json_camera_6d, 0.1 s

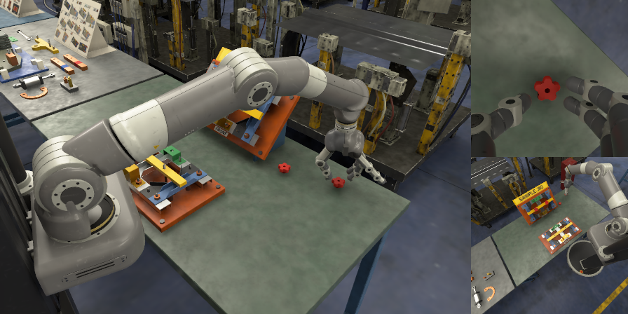R 336 56 1190, 9 81 59, 98 3 -19, 45, tips 0 -38 175, 30 30 177, 0 30 177, -30 120 162. Base. Camera 812, 1 -80 -60
{"arm": {"position": [0.336, 0.056, 1.190], "rotation": [0.172, -0.592, 0.788, 0.981, 0.032, -0.190], "gripper": 0.045, "thumb": [0.000, -0.038, 0.175], "index": [0.030, 0.030, 0.177], "middle": [0.000, 0.030, 0.177], "ring": [-0.030, 0.120, 0.162]}, "base": [0.000, 0.000, 0.000]}

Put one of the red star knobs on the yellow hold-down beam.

{"arm": {"position": [0.335, 0.066, 1.198], "rotation": [0.172, -0.592, 0.788, 0.981, 0.032, -0.190], "gripper": 0.045, "thumb": [0.000, -0.038, 0.176], "index": [0.030, 0.035, 0.178], "middle": [0.000, 0.035, 0.178], "ring": [-0.030, 0.125, 0.158]}, "base": [0.000, 0.000, 0.000]}
